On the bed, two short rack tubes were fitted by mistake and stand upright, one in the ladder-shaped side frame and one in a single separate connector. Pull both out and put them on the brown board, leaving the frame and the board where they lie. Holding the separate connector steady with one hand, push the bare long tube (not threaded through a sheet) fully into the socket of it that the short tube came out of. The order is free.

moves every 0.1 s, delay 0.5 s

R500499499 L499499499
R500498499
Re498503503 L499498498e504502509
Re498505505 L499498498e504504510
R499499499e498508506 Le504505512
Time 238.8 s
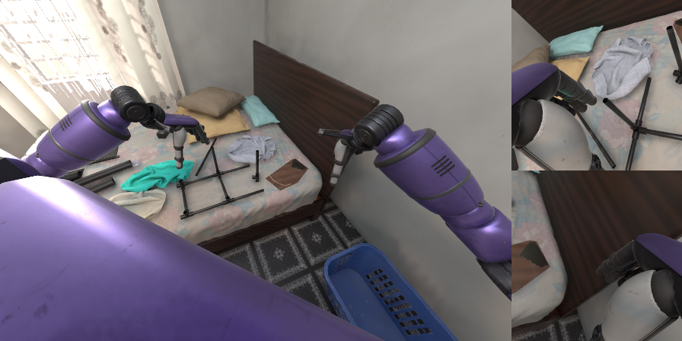C546 R591638392500600500541500591168t526482716i537682718m507683719r478684713l451681680e650609272 L422635415499600500460500409168t526519716i537318718m507317719r478316713l451319680e315602314

Re498509507 L499499499e504505514
Re499510509 Le503506515
Re499511510 Le503506516
Re498513511 Le503506516
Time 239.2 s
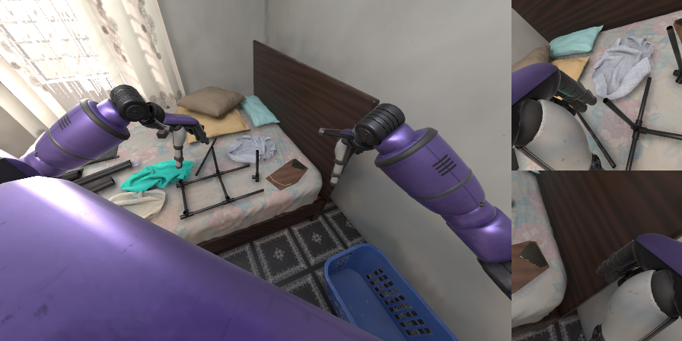C546 R591636391500600500541500591168t526482716i537682718m507683719r478684713l451681680e650608273 L422634414500600500460500409168t526519716i537318718m507317719r478316713l451319680e314601314

R500497500e498513512 Le503506517
Re499513512 Le502505517
Re499513512 L499498499e502504517
R499498499e498514512 Le501503517
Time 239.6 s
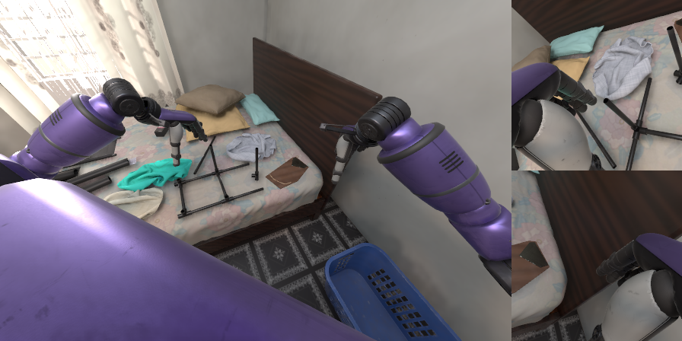C546 R590630389500600500541500591168t526482716i537682718m507683719r478684713l451681680e650606273 L421627412500600500460500408168t526519716i537318718m507317719r478316713l451319680e313598314

Re498514512 Le501502516
R499499499e499514512 Le501501515
Re499513512 L499500499e500500515
Re499513511 Le500499514
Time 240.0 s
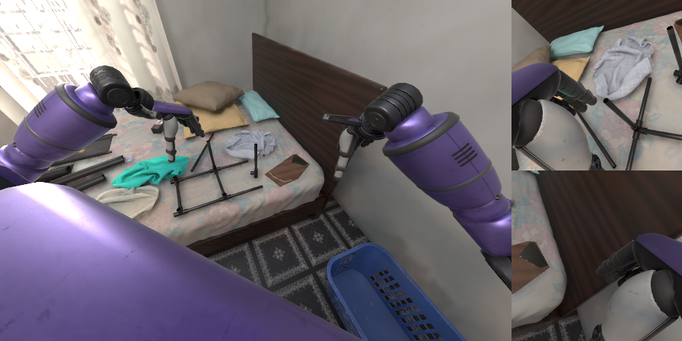C546 R589621386500600500541500591168t526482716i537682718m507683719r478684713l451681680e649602275 L419618409499600500460500409168t526519716i537318718m507317719r478316713l451319680e312594315

R500499500e498511509 Le500497512
R499500499e498509507 Le499494510
R499500499e499508505 L499500498e499492509
Re499507504 Le499493507
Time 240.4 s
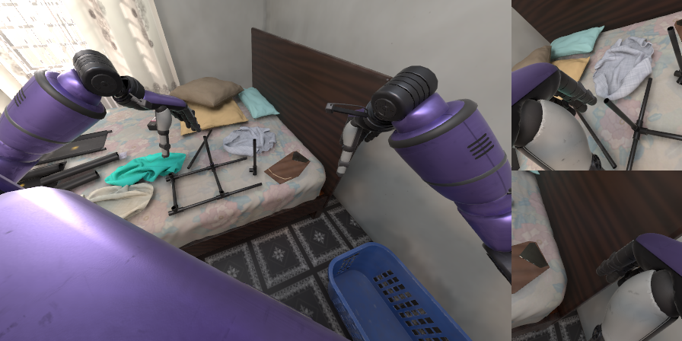C546 R587611383500600501541500591168t526482716i537682718m507683719r478684713l451681680e648598276 L418609406499600500460500408168t526519716i537318718m507317719r478316713l451319680e310588316

hold
hold
hold
hold
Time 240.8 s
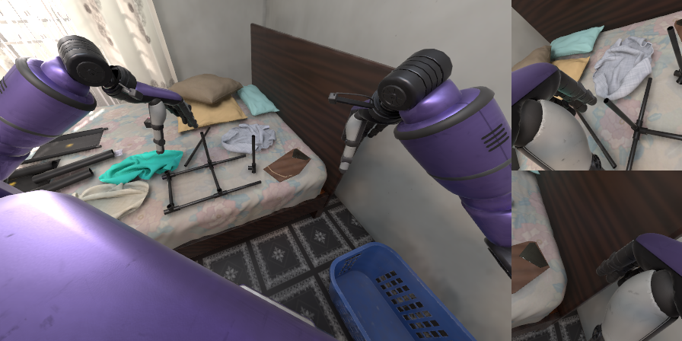C546 R586606381500600500541500591168t526482716i537682718m507683719r478684713l451681680e646595277 L417603404499600500460500408168t526519716i537318718m507317719r478316713l451319680e309584316

L500501499
hold
Li499500500m500502500
Li497500500m500526499r500514502l500503501
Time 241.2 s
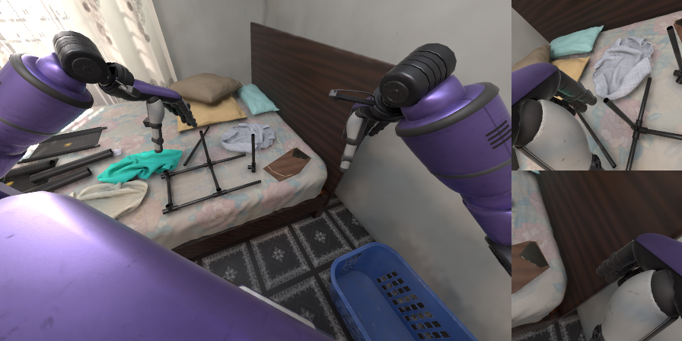C546 R586604380500600500541500591168t526482716i537682718m507683719r478684713l451681680e646594278 L417602403499600500460500409168t526519716i537318718m507317719r478316713l451319680e309584316

Li493500500m500570477r500565492l503535511
Li492500499m502593438r503607446l509589496
Li493500499m504571419r504588412l513605449
Lm503531440r504539419l508566419
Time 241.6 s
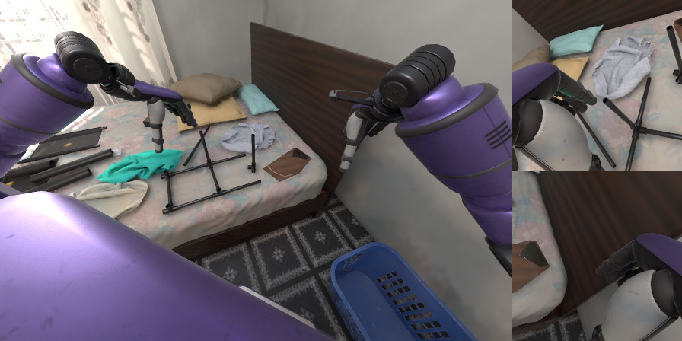C546 R586605380500600500541500591168t526482716i537682718m507683719r478684713l451681680e646595278 L417602403499600500460500409168t526519716i537318718m507317719r478316713l451319680e309583316

Lr501505460l502519436
Lm500501493r501500489l500500476
Lm500500498r500500497l501500496
Lr500499498l501500497
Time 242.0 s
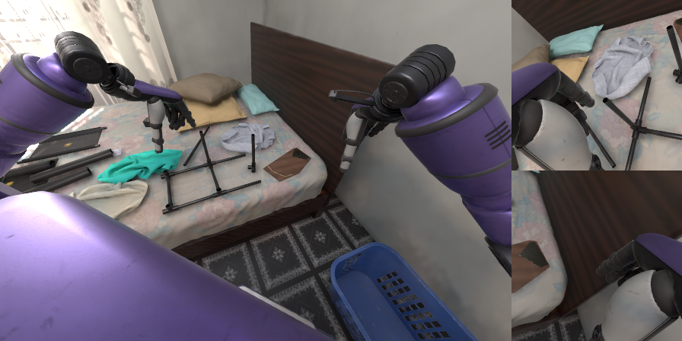C546 R586605380500600500541500591168t526482716i537682718m507683719r478684713l451681680e646595278 L417602403499600500460499408123t526519716i528322719m509417657r481425658l460414671e309583316

Rt515510503i502510496m500504500 Ll501498495
Rt562548502i508533484m501521496r498511497l498502499 Lr500500499l501499497
Rt595604476i516557463m501557482r494527490l490511493 Ll500499498
Rt574646439i518555459m502568470r487559467l478525480 Ll500500499
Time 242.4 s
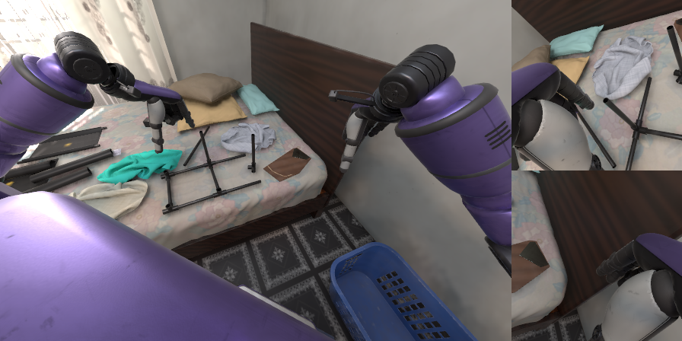C546 R586605380500600500541500591168t526482716i537682718m507683719r478684713l451681680e646595278 L417602403499600500460500408119t526519716i526323719m510424631r483430618l462433609e309583316

Rt532614440i515541461m502562459r485557461l475527475
Rt497563462m502533470r489539466l477522475
Rt492523484i503510487m499515484r491533466l485510486
Rt493510495m496508489r492531466l491504492
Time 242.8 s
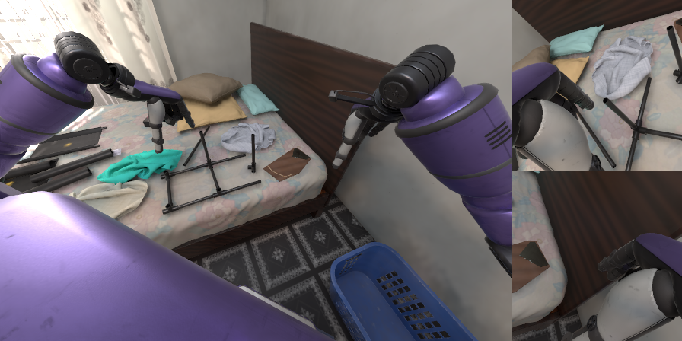C546 R586605380500600500541500591155t593532716i545714703m508712714r476697709l447684678e646595278 L417602403499600500460500409119t526519716i526323719m511424630r483430616l463432605e309583316

Rt496505497m495509488r491535459l496504493
Rm495510487r491537456
Rm495510486r490539452
Rm494510485r490540448 L500499499t500498501i500503501
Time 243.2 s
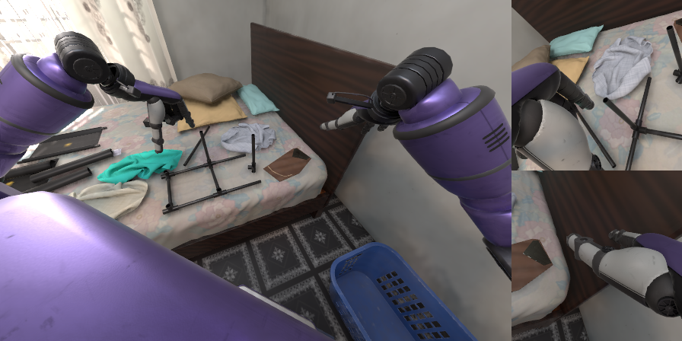C546 R584606379499600499541501591086t624649654i560755664m513768680r466731692l418713650e646595278 L417602403500600500460500409119t526519716i526323719m511424630r483430616l462432604e309583316

R506493508504497499500m494509486r490540444e510495495 L502492500500500499500t500490501i500511500
R502493509506493499500m493508487r489540442e519489491 L506482500499499497500t500487501i500511500
R500493509507491499500r492541439e519492489 L509476501499498496500t500487501i500508499
R496492508507489499500r497541442 L509476501499498496500i500510500e499468511
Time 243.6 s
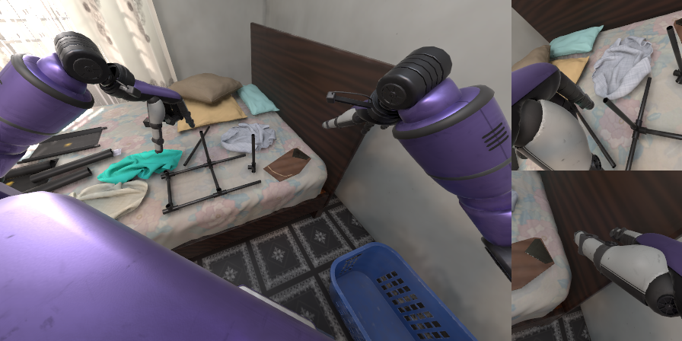C546 R584606378498600498541503591084t620654652i560756663m513773674r464736688l414717643e645596278 L417602403500600500460500409119t526519716i526323719m511424630r483430616l462432604e309583316

R494492508508486499500m499502497r498542441 L508479501500498496500i500512500e501474510
R492492508508484498500m503495509r499542440 L508479501500498495500t500496498i500512500e499475507
R493494508507483497500m504494511r502541442 L509483502499498494500t500490500i500511500e504488510
R494494508505483497500m504494510r507533450 L510486504500498494500t500488500i500512500e511505515
